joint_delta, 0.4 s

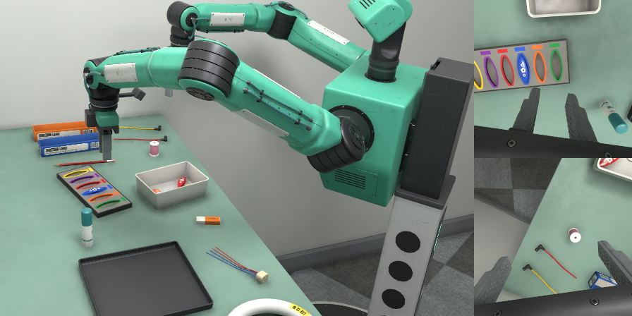R joints 106 6 -89 73 -75 97 -112, 614 61 225, 0 0 -100, 0 100 0, 110. L joints -38 135 25 92 125 -70 70, 603 425 164, -1 0 -100, -77 64 1, 33. Torso joints 575. Camera -269 1513 892, 37 -80 -46, -88 -46 8

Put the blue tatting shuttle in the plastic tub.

R500500500501500500501500 L364539557424489552661500
